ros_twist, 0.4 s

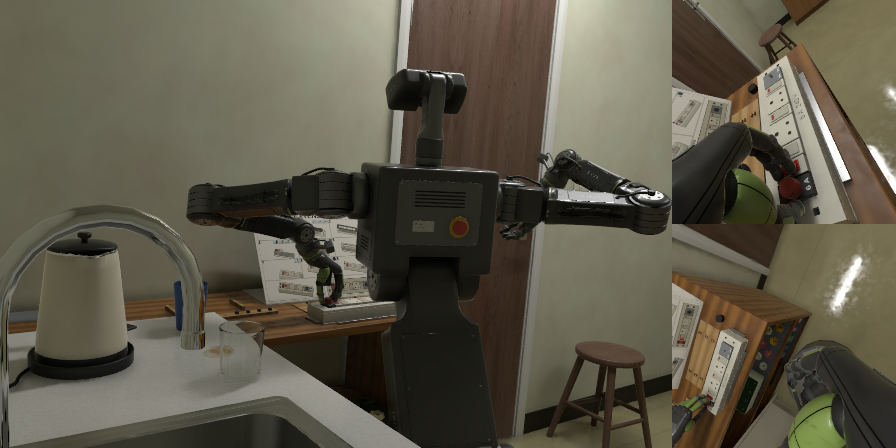R 238 -317 332, 8 94 -33, 34 -34 -88, 96, tips 15 -12 123, 21 106 124, 4 106 125, -13 107 122, -28 104 102. L 356 139 66, 1 0 -100, -49 87 0, 26, tips 15 -26 125, 24 -68 125, 6 -67 125, -10 -40 66, -21 -40 59. Base. Camera -1418 559 534, 96 -23 -14, -23 -97 6

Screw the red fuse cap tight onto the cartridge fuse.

right_twist: {linear: {x: 0.000, y: 0.000, z: 0.000}, angular: {x: 0.00, y: 0.00, z: 0.00}}
right_gripper: {position: 0.096}
right_thumb: {thumb_x: 0.000, thumb_y: 0.000, thumb_z: 0.000}
right_index: {index_x: 0.000, index_y: 0.000, index_z: 0.000}
right_middle: {middle_x: 0.000, middle_y: 0.000, middle_z: 0.000}
right_ring: {ring_x: 0.000, ring_y: 0.000, ring_z: 0.000}
right_little: {little_x: 0.000, little_y: 0.000, little_z: 0.000}
left_twist: {linear: {x: 0.000, y: -0.001, z: -0.001}, angular: {x: 0.00, y: 0.00, z: 0.00}}
left_gripper: {position: 0.000}
left_thumb: {thumb_x: -0.002, thumb_y: -0.017, thumb_z: 0.000}
left_index: {index_x: -0.001, index_y: 0.019, index_z: 0.001}
left_middle: {middle_x: 0.000, middle_y: 0.019, middle_z: 0.000}
left_ring: {ring_x: 0.000, ring_y: 0.000, ring_z: 0.000}
left_little: {little_x: 0.000, little_y: 0.000, little_z: 0.000}
cmd_vel: {linear: {x: 0.000, y: 0.000}, angular: {z: 0.000}}
